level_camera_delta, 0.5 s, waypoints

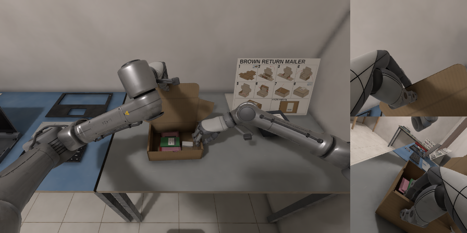R 112 593 394, -26 96 -1, -96 -26 -5, 9, tips 16 37 134, 26 62 135, 7 61 136, -11 44 71. L -32 367 500, 23 91 34, 4 34 -94, 0, tips 17 -39 135, 18 -57 136, 7 -47 80, -11 -44 71. Base. Head 0 47. Camera 659, 0 73 68, 100 0 0

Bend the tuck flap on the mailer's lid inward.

R500500500500500500491t502519493i498489497m499489495r500500497 L500500500t502480492i504521491m500500495r500500495 B500500500
